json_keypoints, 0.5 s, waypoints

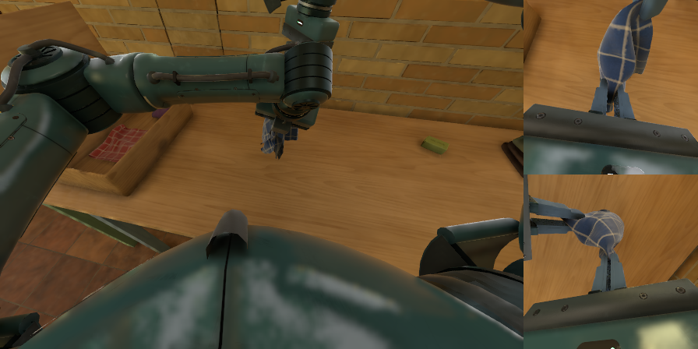R 529 -151 302, 5 12 -99, 94 34 8, 3. L 461 -100 235, 65 -1 -76, -29 -93 -23, 12. Base. Head -8 52. Camera 103 -11 493, 61 -9 -79, -14 -99 0
{"right": {"points": [524.1, -165.8, 420.6, 518.8, -155.0, 300.7, 540.2, -147.2, 302.6]}, "left": {"points": [382.9, -99.2, 326.2, 456.9, -115.1, 231.7, 465.9, -85.7, 239.1]}, "base": [0.0, 0.0, 0.000], "head": [-0.140, 0.908]}

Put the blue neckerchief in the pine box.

{"right": {"points": [519.6, -220.3, 428.3, 512.0, -207.2, 308.6, 532.9, -194.7, 311.2]}, "left": {"points": [391.0, -127.4, 381.2, 440.0, -142.3, 271.9, 452.4, -120.2, 277.6]}, "base": [0.0, 0.1, 0.000]}
